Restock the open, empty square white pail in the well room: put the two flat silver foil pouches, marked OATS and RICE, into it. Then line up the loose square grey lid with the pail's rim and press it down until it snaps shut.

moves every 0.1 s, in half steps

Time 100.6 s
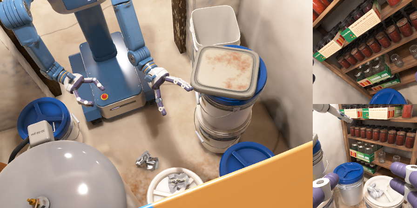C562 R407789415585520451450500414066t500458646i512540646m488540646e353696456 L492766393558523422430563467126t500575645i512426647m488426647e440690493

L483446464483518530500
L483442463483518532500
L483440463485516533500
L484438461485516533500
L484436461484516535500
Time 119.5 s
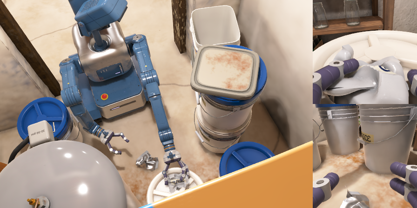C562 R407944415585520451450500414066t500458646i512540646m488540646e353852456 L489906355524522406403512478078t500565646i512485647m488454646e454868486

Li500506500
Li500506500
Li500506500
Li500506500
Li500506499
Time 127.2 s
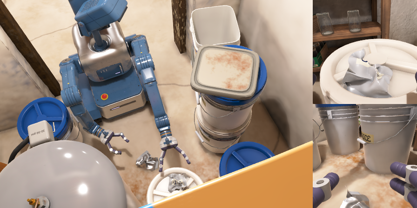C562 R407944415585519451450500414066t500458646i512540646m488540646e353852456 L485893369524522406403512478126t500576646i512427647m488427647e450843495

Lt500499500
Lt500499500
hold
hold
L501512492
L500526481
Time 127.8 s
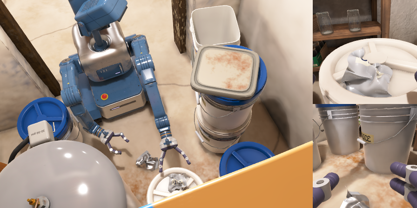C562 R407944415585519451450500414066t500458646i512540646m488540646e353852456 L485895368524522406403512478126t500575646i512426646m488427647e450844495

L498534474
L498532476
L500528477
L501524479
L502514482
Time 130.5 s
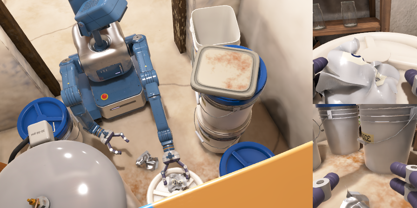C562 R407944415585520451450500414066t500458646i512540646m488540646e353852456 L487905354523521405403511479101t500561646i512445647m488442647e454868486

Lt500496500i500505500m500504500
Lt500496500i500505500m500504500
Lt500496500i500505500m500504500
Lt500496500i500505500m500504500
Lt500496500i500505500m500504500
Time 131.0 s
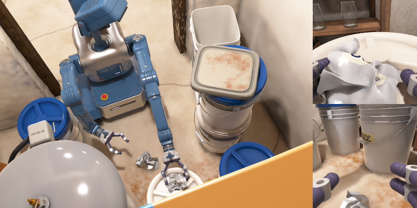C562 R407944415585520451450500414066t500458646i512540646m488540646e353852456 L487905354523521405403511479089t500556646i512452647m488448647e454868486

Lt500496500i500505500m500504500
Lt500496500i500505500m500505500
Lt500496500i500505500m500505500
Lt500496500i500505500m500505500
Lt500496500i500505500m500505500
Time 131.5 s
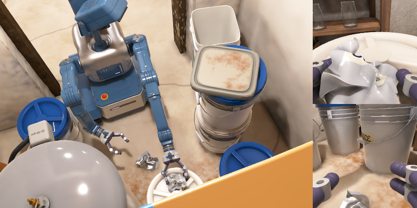C562 R407944415585520451450500414066t500458646i512540646m488540646e353852456 L487905354523521405403511479075t500549646i512460647m488455647e454868486

Lt500496500i500505500m500505500
Lt500496500i500505500m500505500
L496496507t500496500i500505500m500505500
Lt500496500i500505500m500505500
Lt500496500i500505500m500505500
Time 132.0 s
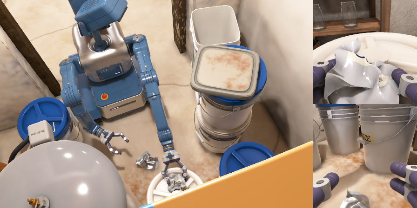C562 R407944415585520451450500414066t500458646i512540646m488540646e353852456 L487905354523521405403511479064t500544646i512466647m488461647e453868486

Lt500496500i500505500m500505500
Lt500496500i500505500m500505500
Lt500495500i500505500m500505500
Lt500495500i500505500m500505500
Lt500495500i500505500m500505500
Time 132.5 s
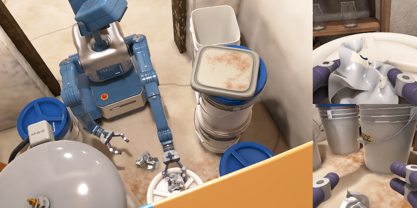C562 R407944415585520451450500414066t500458646i512540646m488540646e353852456 L487905354523521405403511479050t500537646i512473647m488468647e453868486

Lt500495500i500506500m500505500
Lt500494500i500506500m500506500
Lt500494500i500506500m500506500
Lt500494500i500506500m500506500
Lt500493499i500506499m500506499
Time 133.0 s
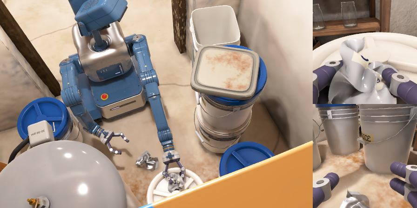C562 R407944415585520451450500414066t500458646i512540646m488540646e353852456 L487905354523521405403511479035t500530646i512480647m488475647e453868486

Lt500493499i500506499m500506499
Lt500493500i500506500m500506500
Lt500494500
Lt500494500i500505500m500505500
Lt500493500i500506500m500506500
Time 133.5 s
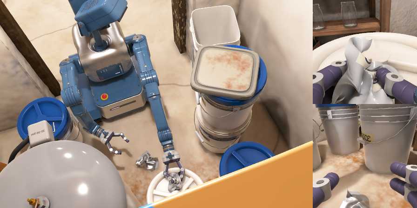C562 R407944415585520451450500414066t500458646i512540646m488540646e353852456 L487905354523521405403511479022t500523646i512487647m488481647e453868486

Lt500493499i500506499m500506499
Lt500493499i500506499m500506499
Lt500498499i500506499m500507499
Li500506499
Li500506499m500506499
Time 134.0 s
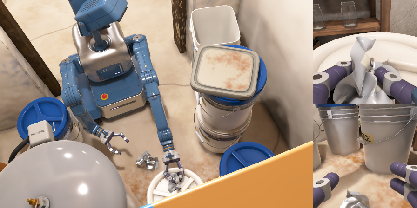C562 R407944415585520451450500414066t500458646i512540646m488540646e353852456 L487905354523521405403511479015t500522646i512493647m488486647e453868486

Li500506499m500507499
Li500506500
Li500506500m500507499
Lt500497499m500507499
Lm500508499
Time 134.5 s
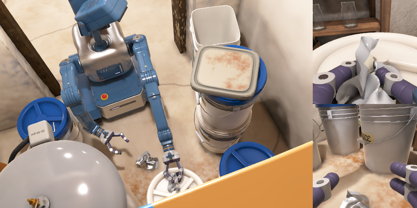C562 R407944415585520451450500414066t500458646i512540646m488540646e353852456 L487905354523521405403511479013t500523646i512497648m488489648e453868486

Lt500497499m500508499
Lt500495498i500505498m500505498
Lt500490497i500508496m500508496
Lt500485494i500511494m500511494
Lt500484494i500512494m500512494
hold
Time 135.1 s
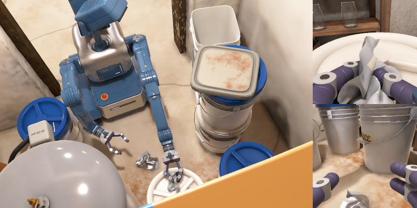C562 R407944415585520451450500414066t500458646i512540646m488540646e353852456 L487905354523521405403511479006t500519645i512500646m488493646e453868486

Lm500510496
hold
hold
hold
hold
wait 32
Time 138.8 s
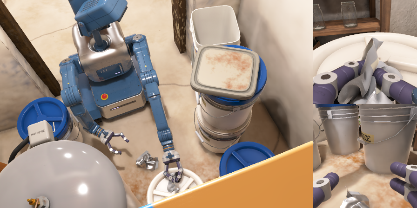C562 R407944415585519451450500414066t500458646i512540646m488540646e353852456 L487905354523521405403511479003t500518644i512501646m488494647e453868486

hold
hold
hold
hold
hold
hold
hold
hold
hold
hold
hold
hold
hold
hold
hold
hold
hold
hold
hold
hold
Lt500490497
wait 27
L496490507
L496482507
L496476507
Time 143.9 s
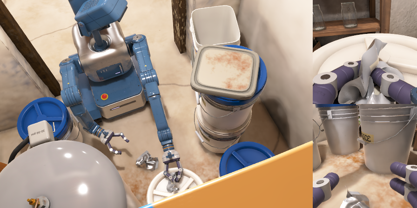C562 R407944415585520451450500414066t500458646i512540646m488540646e353852456 L487904354523521405403511479002t500516644i512500647m488495646e453867486

L495474509
L495472509t500490496
L494470511
L495464515
L494458519
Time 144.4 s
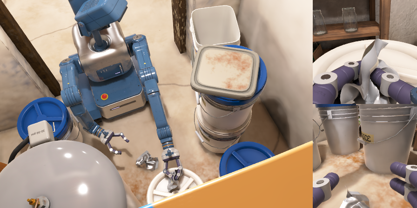C562 R407944415585520451450500414066t500458646i512540646m488540646e353852456 L487898355523521405403511479001t500516644i512501646m488495646e453861488

L493452521
L491454520
L491454520
L494456519
L493452521
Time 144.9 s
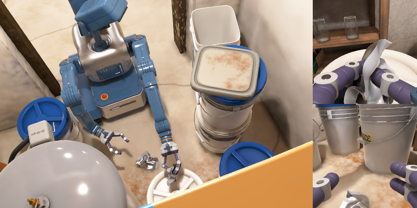C562 R407944415585520451450500414066t500458646i512540646m488540646e353852456 L486886359523521405403511479000t500516644i512502646m488495646e451850492

L494458519
L493472514
hold
hold
hold
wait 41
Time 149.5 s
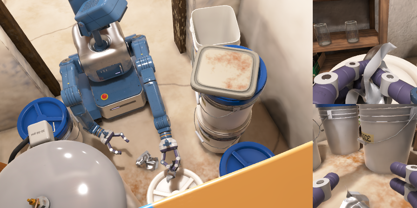C562 R407944415585520451450500414066t500458646i512540646m488540646e353852456 L485880361523521405403511479000t500516644i512503645m488496646e450846494

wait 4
R499496502 L496496505
R499490502e502508494 L496492505e505520485
R500484500e503500492 L496484505e505514485
R500476500e503494492 L496476505i500507496e505506485
R499470502e503488492 L496470505e505500485
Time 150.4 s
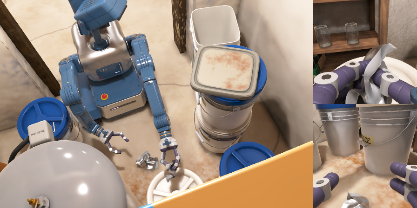C562 R407941415585520451450500414066t500458646i512540646m488540646e353849456 L485877361523521405403511479000t500516644i512503645m488496646e450843494

R499464502e503480492 L496464505e505492485
R499458502e503476492 L496460505e505488485
R499452502e502470494 L496454505e505486485
R499444502e501462498 L496446505e505482487
R500446500e501464496 L496444505e505482487
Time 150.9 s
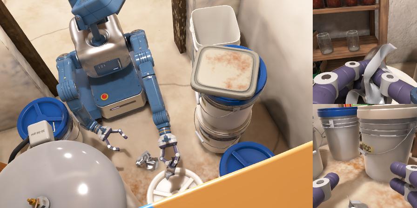C562 R407930415585520451450500414066t500458646i512540646m488540646e353838456 L485866361523521405403511479000t500516644i512503645m488496646e450833494

R500450500e502466494 L496450505e505484485
R499454502e503472492 L496458505e505486485
R499452502e502470494 L496454507e505484485
R499458502e503474492 L496458507e505488485
R499456502e503474492 L496458505e506488483
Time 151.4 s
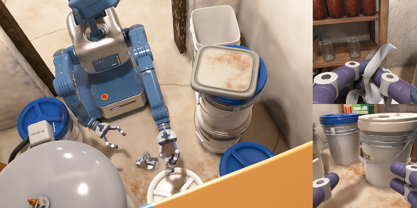C562 R407918415585520451450500414066t500458646i512540646m488540646e352826456 L485854361523521405403511479000t500516644i512503645m488496646e450821495

R499456502e503474492 L496458505e506488483
R499452502e504470493 L496454507e506486483
R499456502e504474493 L494456506e506488483
R500454500e504472493 L494456506e506488483
R500454500e503472492 L494456506e506488483
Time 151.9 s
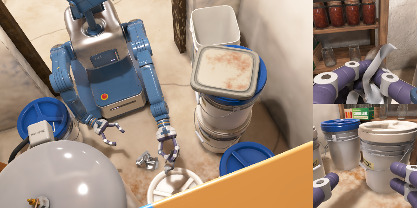C562 R407907415585520451450500414066t500458646i512540646m488540646e352814456 L485843361523521405403511479000t500516644i512502645m488497646e450809495

R499456502e503474492 L496458507e506490483
R499458502e504474493 L496458507e506490483
R499458502e504476493 L496458507e506492483
R499456502e504474493 L494458506e506490483
R499454502e503474492 L494458506e506490481
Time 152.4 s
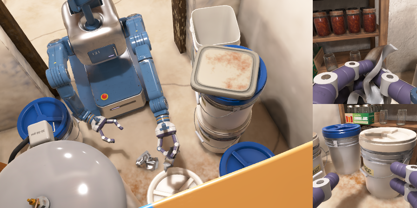C562 R407895415585520451450500414066t500458646i512540646m488540646e352803456 L485831361523521405403511479000t500516644i512502645m488497646e450798495

R499458502e503476492 L494460506e506492481
R499458502e504474493 L494458506e506492481
R499458502e504476493 L496458507e506492481
R499454502e504472493 L496454507e506490481
R499454502e504472493 L496456507e506490481
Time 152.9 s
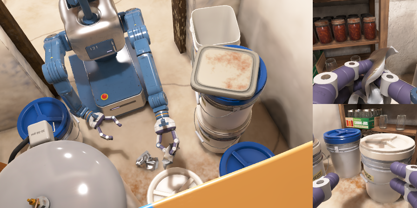C562 R407885415585520451450500414066t500458646i512540646m488540646e352793456 L485821361523521405403511479000t500516644i512502645m488497646e450787495

R499452502e504472493 L493454508e506490481
R499454502e504472493 L493458508e506492481
R499454502e503472492 L493456508e506492481
R499454502e503472492 L494454506e506492481
R499456502e504474493 L494456506e507492479
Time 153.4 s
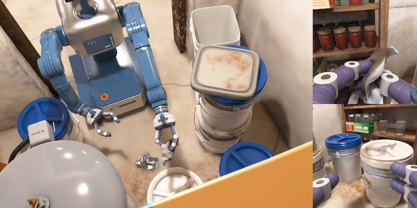C562 R407872415585520451450500414066t500458646i512540646m488540646e352781456 L485808361523521405403511479000t500516644i512502645m488497646e450775495

R499454504e504472493 L493456508e507492479
R499454502e504472493 L493458508e507492479
R499454502e504474493 L493456508e507494479
R499456502e504474493 L494458506e507496479
R499456502e504474493 L494458506e507496479
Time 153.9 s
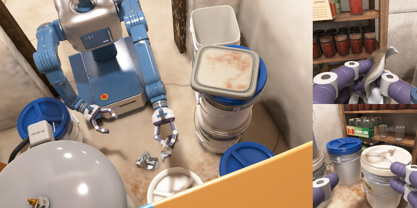C562 R407862415585520451450500414066t500458646i512540646m488540646e352770456 L485798361523521405403511479000t500516644i512502645m488497645e449764495

R499454502e504474493 L493456508e507494479
R499454504e504474493 L493456508e507494479
R499454504e504472493 L493456508e507494479
R499456502e504474493 L493458508e508496477
R499460502e505478491 L493460508e508498477
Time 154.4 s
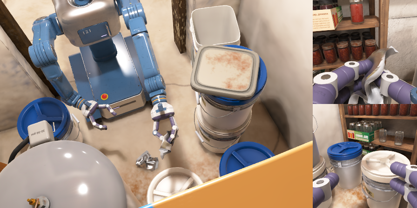C562 R407850415585520451450500414066t500458646i512540646m488540646e352759456 L485786361523521405403511479000t500516644i512502645m488497645e449752495

R499464502e506482489 L494464506e508500477
R499468502e506486487 L494470506e508504475
R499476502e506494489 L493480508e508514475
R499484504e504502493 L493486508e508524477
R499490504
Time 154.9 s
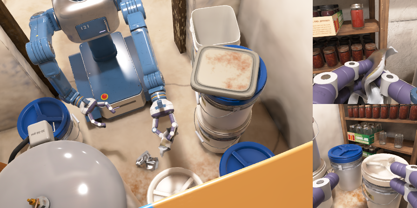C562 R407844415585520451450500414066t500458646i512540646m488540646e353752456 L485780361523521405403511479000t500516644i512502645m488497645e449744495

hold
hold
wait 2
R499496502 L494496506
R499486502e504506493 L494486506e510530478
R499472502e504490493 L493472508e510514478
